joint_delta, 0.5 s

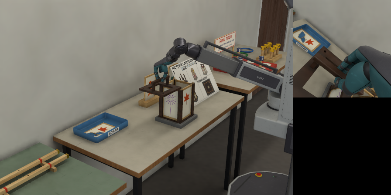R joints -53 114 218 -27 -88 45, 547 531 1095, 0 0 -100, 100 4 0, 11, tips 15 34 122, 23 61 122, 7 60 123, -8 29 64, -17 31 56. Torso joints 516. Base. Camera -653 2136 1820, 58 -72 -38, -78 -63 0

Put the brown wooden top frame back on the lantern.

R581543427536491415489t502516493i499493498m498490496r500500499l501500501 B500500500
